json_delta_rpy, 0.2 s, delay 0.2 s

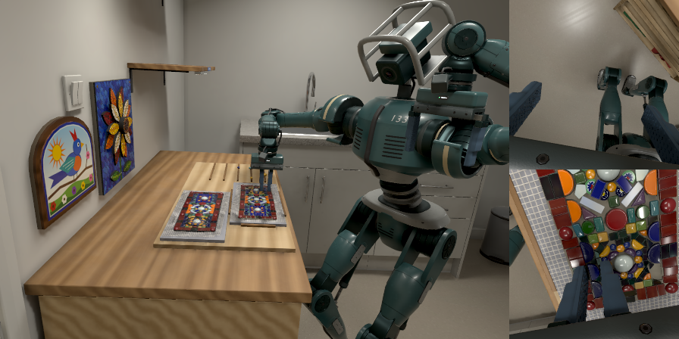R 324 -285 39, 0 0 -100, 85 -53 0, 15. L 329 292 307, 0 0 -100, 0 -100 0, 110. Base. Camera 995 629 449, -54 -79 -29, -84 55 5

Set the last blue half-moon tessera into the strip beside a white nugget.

{"right": {"position": {"x": -2.5, "y": -13.4, "z": 10.9}, "rotation": {"roll": 0.0, "pitch": -0.1, "yaw": -7.8}, "grip": 0.22}}
